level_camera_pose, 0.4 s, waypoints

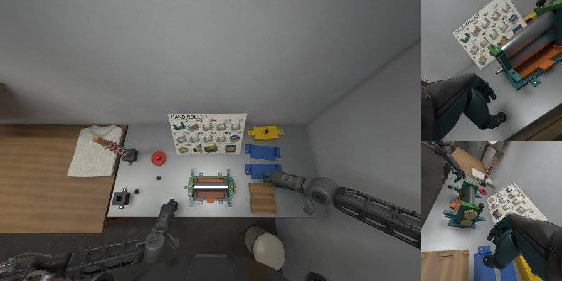R 293 717 59, -1 100 0, -84 -1 54, 33, tips 15 23 124, 24 70 125, 6 71 125, -10 41 66. L -196 838 -75, 0 100 1, -2 1 -100, 37, tips 15 -21 124, 24 -72 126, 6 -72 125, -10 -40 66. Base. Head 0 69. Camera 1722, 0 93 36, 100 0 0
R573679265499600500416499554033t500500500i500500500m500500500r500500500 L451710231500600501498501400037t500500500i500500500m500500500r500500500 B500500500 E500500

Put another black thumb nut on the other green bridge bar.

L448715232500600501500501400037m500499500
